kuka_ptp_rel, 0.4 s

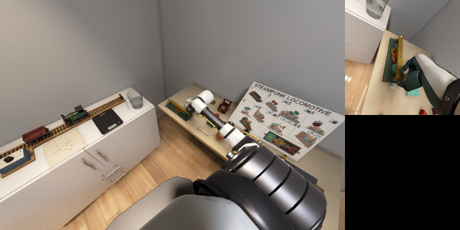R joints 3 44 98 34 -63 18, 465 -473 70, 0 0 -100, 98 -18 0, 10, tips 14 29 125, 17 63 125, 7 45 69, -10 42 62, -22 41 56. Torso joints 435. Base. Head -34 48. Camera 57 -51 676, 55 -38 -75, -57 -82 0

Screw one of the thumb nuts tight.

GRIP(17.0)
SET_thumb({thumb_x -5.4, thumb_y -18.2, thumb_z 3.6})
SET_index({index_x -1.4, index_y 17.2, index_z 3.7})
